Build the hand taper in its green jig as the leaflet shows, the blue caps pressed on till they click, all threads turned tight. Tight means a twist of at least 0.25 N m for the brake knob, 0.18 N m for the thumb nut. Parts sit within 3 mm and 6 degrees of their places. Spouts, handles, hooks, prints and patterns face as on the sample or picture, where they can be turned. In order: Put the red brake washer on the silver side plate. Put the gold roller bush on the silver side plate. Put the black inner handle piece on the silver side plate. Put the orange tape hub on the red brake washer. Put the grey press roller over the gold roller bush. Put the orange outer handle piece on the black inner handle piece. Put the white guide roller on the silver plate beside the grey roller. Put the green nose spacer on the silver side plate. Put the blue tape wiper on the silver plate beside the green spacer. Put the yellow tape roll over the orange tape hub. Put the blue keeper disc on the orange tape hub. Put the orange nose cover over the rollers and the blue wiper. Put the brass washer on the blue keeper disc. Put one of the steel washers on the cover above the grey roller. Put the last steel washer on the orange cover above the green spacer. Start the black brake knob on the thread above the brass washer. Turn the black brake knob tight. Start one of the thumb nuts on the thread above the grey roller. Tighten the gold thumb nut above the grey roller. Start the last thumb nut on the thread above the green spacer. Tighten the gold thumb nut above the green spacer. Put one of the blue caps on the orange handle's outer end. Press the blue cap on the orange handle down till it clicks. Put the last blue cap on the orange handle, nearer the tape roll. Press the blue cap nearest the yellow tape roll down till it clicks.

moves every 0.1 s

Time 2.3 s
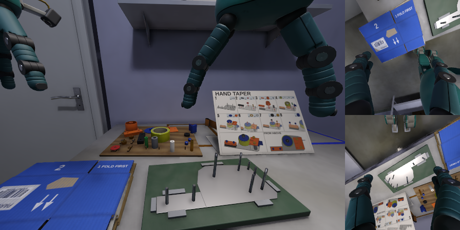C515 R524505288499600500408499538126t500425646i512574647m488574647e589454251 L437499300500600501592500462126t500575645i512426647m488426647e373440262 E522515

hold
B501501494
B504503480
B508505463
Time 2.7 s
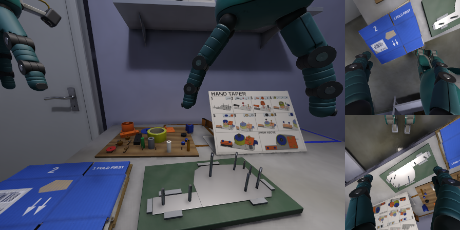C515 R525505288500600500408499540126t500425646i512574647m488574647e589454251 L438499301500600501592500460126t500575645i512426647m488426647e373440262 E522515

B512507448
B514508440
B514508439
B512507446
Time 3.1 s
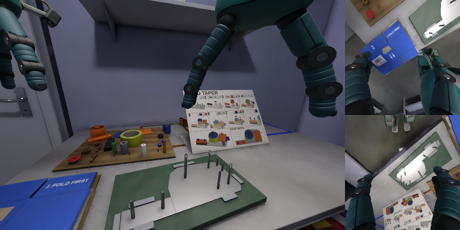C515 R524506288499600500407499538126t500425646i512574647m488574647e589455251 L437500299500600500593500462126t500575645i512426647m488426647e373440260 E522515

B509505459
B504503478
hold
hold
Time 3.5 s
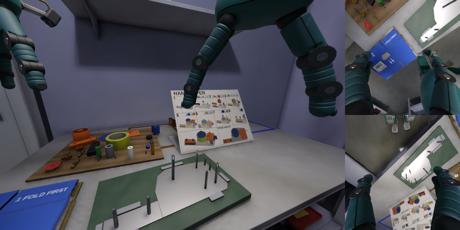C515 R523502287499600500407499537126t500425646i512574647m488574647e589451250 L436496298500600501593500463126t500575645i512426647m488426647e373437259 E522515

hold
hold
hold
hold
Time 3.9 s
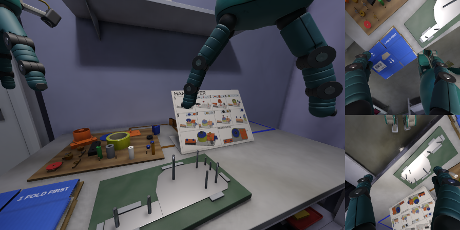C515 R523502287499600500407499537126t500425646i512574647m488574647e589451251 L437496298500600501593500463126t500575645i512426647m488426647e372437259 E522515

hold
E501502
E504519
E510548
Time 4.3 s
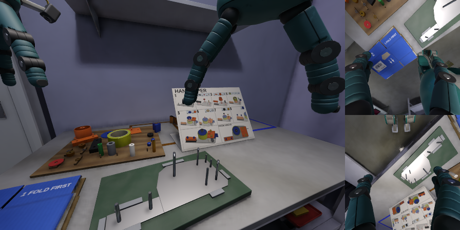C516 R524502287499600500407499538126t500425646i512574647m488574647e589451250 L437496298500600501593500462126t500575645i512426647m488426647e373436260 E523517

E517577
E520590
E518580
E511551
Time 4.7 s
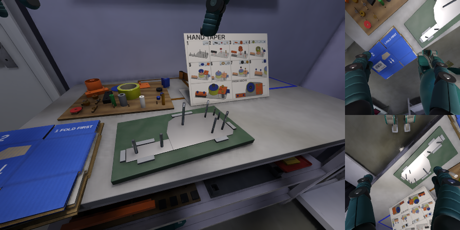C535 R529497288500600500411499545126t500425646i512574647m488574647e591446246 L443491307500600501589500455126t500575645i512426647m488426647e376431274 E527535

hold
hold
hold
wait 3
L500500501
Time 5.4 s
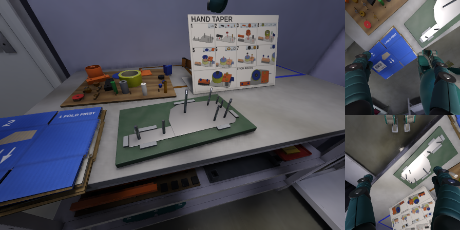C540 R529493287500600500411499546126t500425646i512574647m488574647e590442244 L444487306500600501589500454126t500575645i512426647m488426647e376428274 E528540

L499501506500499499500
L495502517501497498500
L489505532502494496500
L482509546503491496500
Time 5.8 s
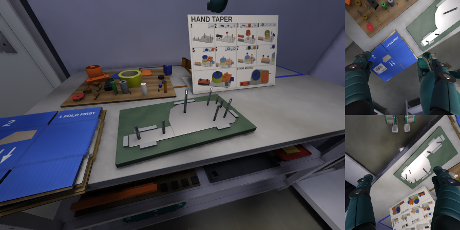C540 R529493287499600500411499546126t500425646i512574647m488574647e590442244 L442488312502600502590499457126t500575645i512426647m488426647e374433276 E528540

L473517555503488496500
L464527557502486498500
L457537554501485499500e493545512
R500500500 L453543546500485501500e494546509
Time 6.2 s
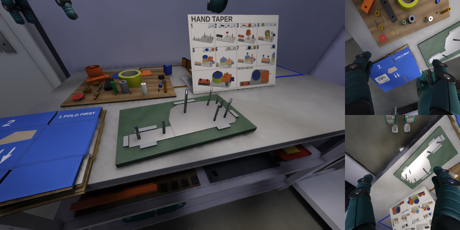C540 R529493287499600500411499546126t500425646i512574647m488574647e590442244 L426499337506600505597495477126t500575645i512426647m488426647e371448281 E528540

L453547534497486503500e497544507
L459543523497488504500e499533505
L470533514498491504500e500524503
L482521506498495503500
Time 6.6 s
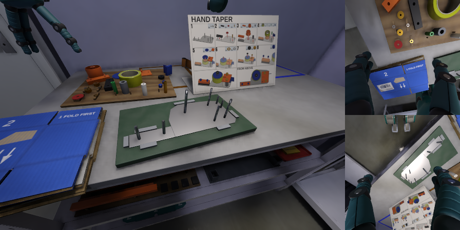C540 R529493287500600500411499546126t500425646i512574647m488574647e590442244 L409518347502600500600498495126t500575645i512426647m488426647e370464283 E528540

L493508502
hold
hold
L500500500
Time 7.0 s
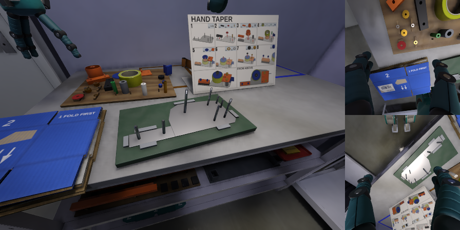C540 R529493287500600500411499546126t500425646i512574647m488574647e590442244 L407520348500600500600500496126t500575645i512426647m488426647e370465283 E528540

hold
hold
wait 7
R504500497501501500500 L500505500t500496500i500504500m500504500
R509500494501502499500 L500512500t500488500i500512500m500512500
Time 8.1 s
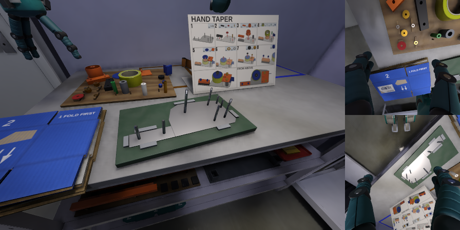C540 R530493286500600501412499547126t500425646i512574647m488574647e591442244 L407521348500600500600500496126t500572646i512429647m488429647e370465283 E528540

R517500488502503498500 L501522500t500488500i500512500m500512500
R525500483504505498500 L501532500t500490500i500511500m500511500
R533500477506506497500 L501542500t500493500i500511500m500511500
R539500472506507496500 L500547500t500495500i500511500m500511500
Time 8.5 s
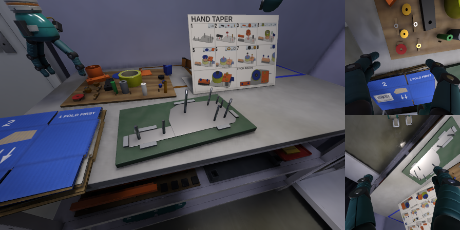C540 R542493278504600508416499554126t500425646i512574647m488574647e600442235 L407536348500600500600500496097t500559646i512445647m488445647e370472283 E528540

R542499470506508495500 L500545500t500495500i500511500m500511500
R543500470506509495500 L500537501t500494500i500511498m500511498
R543500470506509495500e525494451 L501525501t500492499i500511493m500511493
R543500470506508494500e521494449 L501515500t500491500i500512488m500512488
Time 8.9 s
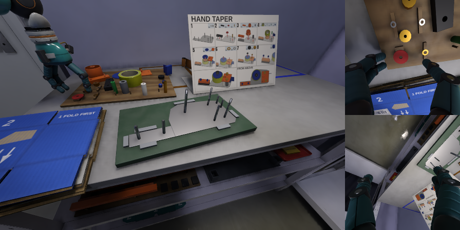C540 R561493265513598517423499564126t500425646i512574647m488574647e613440215 L407550348500600500600500496074t500551646i512460642m488460642e372481283 E528540

R542500470505508494500e517496448 L500507499t500491498i500512486m500512486
R541500472505508495500 Lt500491495i500505493m500505493
R535500476504507495500 Lt500491491i500504495m500504495
R528500480503506496500 Lt500490488i500503498m500503498
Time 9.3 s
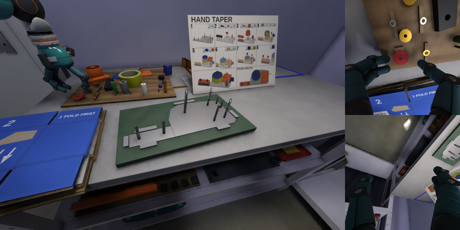C540 R577494254522595522431500572126t500425646i512574647m488574647e619439193 L407552348500600500600500496053t500539639i512469632m488469632e372482283 E528540

R520500487502504497500 L500500501t500490493i500500499m500500499
R512500492501502498500 Lt500497501i500503499m500503499
R505500496 Lt500502500i500501500m500501500
R502500499500501499500 Lt500500495
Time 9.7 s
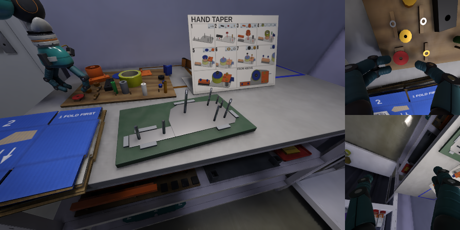C540 R582494251525594523433500574126t500425646i512574647m488574647e620439184 L407552348500600500600500496046t500534636i512471631m488471631e372482283 E528540

L500500500t500497494
R500500501500500500500 Lt500499498i500501500m500501500
Lt500498500i500503499m500503499
L500501500t500498499i500500499m500500499
L498506499i500501500m500501500
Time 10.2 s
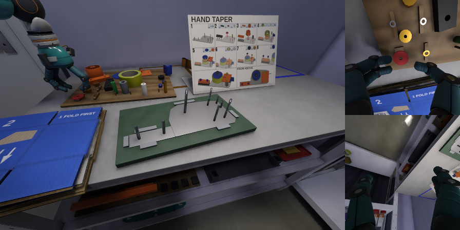C540 R582494251525594523433500574126t500425646i512574647m488574647e620439184 L407552348500600500600500496042t500531630i512472630m488472630e372482283 E528540

L497512499i500498500m500498500
L498515499
L499514500
L500511500
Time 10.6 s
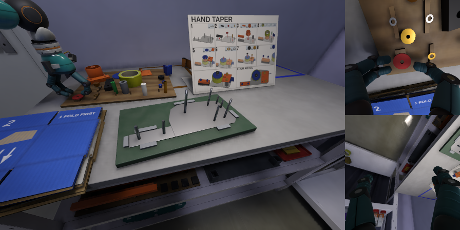C540 R582494251525594523433500574126t500425646i512574647m488574647e620439184 L406558348500600500600500496042t500530629i512471630m488471630e372485283 E528540

L500506500
hold
L500501500
hold
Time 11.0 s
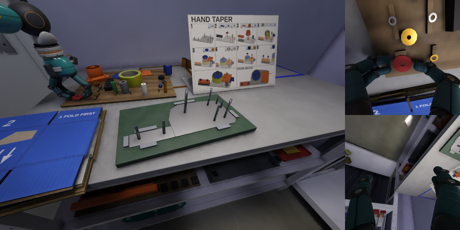C540 R582494251525594523433500574126t500425646i512574647m488574647e620439184 L406559348500600500600500496042t500530629i512470630m488470630e372486283 E528540

hold
Lt500495500i500504500m500504500
hold
Li500505500m500505500
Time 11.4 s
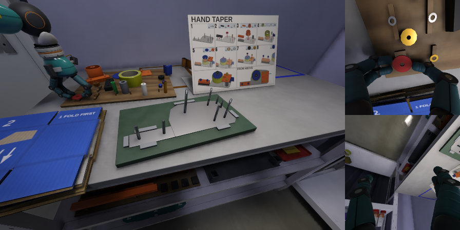C540 R582494251525594523433500574126t500425646i512574647m488574647e620439184 L406559348500600500600500496035t500526629i512474630m488474630e373486283 E528540

Lt500497500i500504500m500504500
Li500504500m500504500
Lt500498500i500504500m500504500
Lt500502500i500504500m500500501
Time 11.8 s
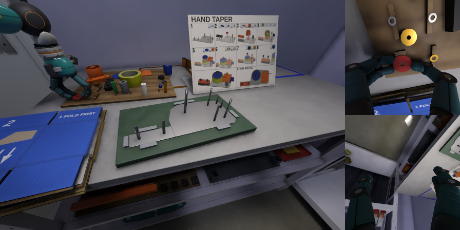C540 R582494251525594523433500574126t500425646i512574647m488574647e620439184 L406559348500600500600500496030t500525630i512477631m488477631e373486283 E528540

Lt500501499i500501500m500501500
Lt500498498i500501499m500502499
Li500501499
L500499500t500496499i500503499m500503499
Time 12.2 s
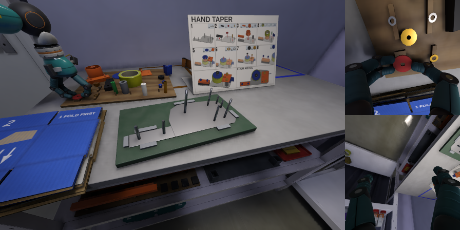C540 R582494251525594523433500574126t500425646i512574647m488574647e620439184 L406559348500600500600500496030t500525629i512478630m488477630e372486283 E528540

L500496500
L501491500m500504499
L503483499t500496499i500504499e498494500
L508477498
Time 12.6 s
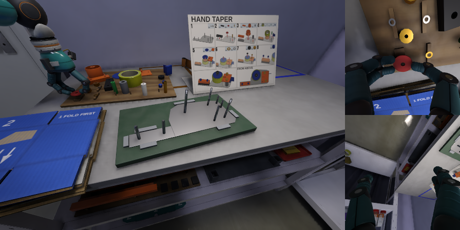C540 R582494251525594523433500574126t500425646i512574647m488574647e620439184 L407554348500600500600500496030t500525629i512478630m488478631e372484283 E528540

L522478493500501500500
L538480490500502500500
R500500500 L548485487500502500500
R500500500 L552487487500502500500
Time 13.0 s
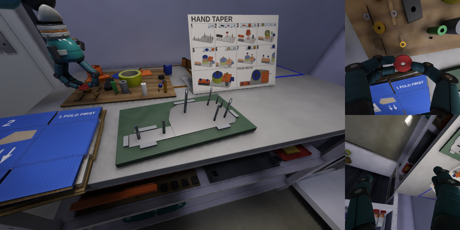C540 R582493251525594523433500574126t500425646i512574647m488574647e620439184 L424546343500600500600500493030t500525630i512478631m488478631e374482286 E528540

L554488486499503500500
L555488486499503500500e526517520
L555489485500503500500e529518521
L555488486500503500500e533516522
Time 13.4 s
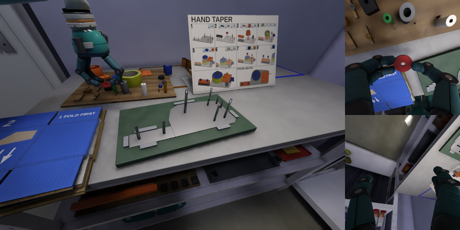C540 R582494251525594523433500574126t500425646i512574647m488574647e620439184 L448541337500600500599500489030t500525630i512478631m488478631e385489295 E528540

L556489485499503500500e535506525
L556487486500503499500e536497525
L555489486500502500500e538493525
L555489486500502500500e541490524
